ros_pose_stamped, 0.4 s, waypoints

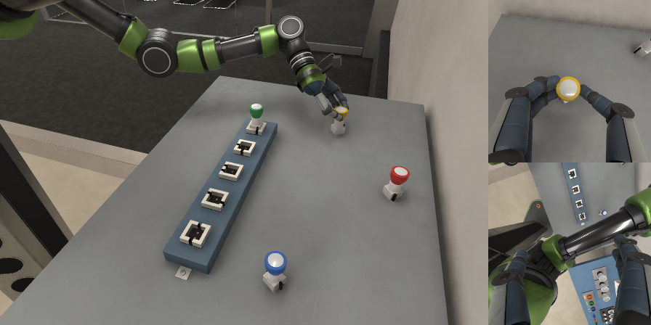R 219 -249 1426, 11 -1 -99, 61 -79 7, 126, tips 0 -75 146, 12 74 147, -12 74 147. L 758 -122 925, 54 -45 -71, -64 -77 0, 25, tips 0 20 144, 12 -22 147, -12 -22 147. Base. Camera 292 -695 1376, 24 71 -66, 94 -35 -3
right_pose: {position: {x: 0.2186, y: -0.2485, z: 1.4257}, orientation: {x: 0.944, y: 0.326, z: 0.049, w: 0.023}}
right_gripper: {position: 0.1261}
right_thumb: {thumb_x: 0.0000, thumb_y: -0.0748, thumb_z: 0.1456}
right_index: {index_x: 0.0115, index_y: 0.0736, index_z: 0.1467}
right_middle: {middle_x: -0.0115, middle_y: 0.0736, middle_z: 0.1467}
left_pose: {position: {x: 0.7585, y: -0.1223, z: 0.9245}, orientation: {x: 0.870, y: -0.314, z: 0.357, w: 0.132}}
left_gripper: {position: 0.0252}
left_thumb: {thumb_x: 0.0000, thumb_y: 0.0205, thumb_z: 0.1441}
left_index: {index_x: 0.0115, index_y: -0.0219, index_z: 0.1467}
left_middle: {middle_x: -0.0115, middle_y: -0.0217, middle_z: 0.1466}
base: {forward: 0.0000, left: 0.0000, turn_left: 0.000}

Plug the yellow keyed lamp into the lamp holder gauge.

right_pose: {position: {x: 0.2186, y: -0.2486, z: 1.4257}, orientation: {x: 0.944, y: 0.326, z: 0.049, w: 0.023}}
left_pose: {position: {x: 0.7589, y: -0.1234, z: 0.9332}, orientation: {x: 0.894, y: -0.239, z: 0.366, w: 0.101}}
left_gripper: {position: 0.0106}
left_thumb: {thumb_x: 0.0000, thumb_y: -0.0083, thumb_z: 0.1293}
left_index: {index_x: 0.0115, index_y: 0.0047, index_z: 0.1357}
left_middle: {middle_x: -0.0115, middle_y: 0.0043, middle_z: 0.1356}
